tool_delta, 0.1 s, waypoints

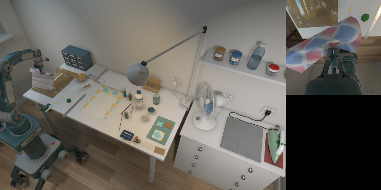R -928 1116 1363, -6 99 -14, 90 -1 -43, 1. Base. Camera 1404, 0 72 70, 100 0 0

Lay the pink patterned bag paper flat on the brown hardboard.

R572470502501511504499 B500501500
